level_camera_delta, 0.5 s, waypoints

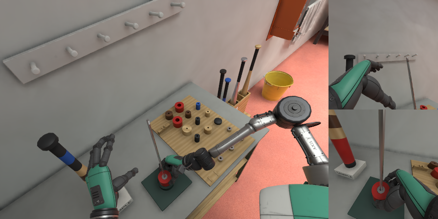R -81 760 286, -42 83 -36, -64 1 77, 32, tips 15 14 125, 15 79 125, 7 45 62, -10 43 56, -22 42 51. L -164 427 223, 21 44 87, 46 75 -48, 96, tips 15 12 123, 21 -106 124, 4 -106 125, -13 -107 122, -28 -104 102. Base. Camera 839, -9 75 66, 99 11 0

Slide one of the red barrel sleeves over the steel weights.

R500502500500500500537t500475499i500527498m500499511r500498507l500499505 L500500500i500500500m500500500 B500500500
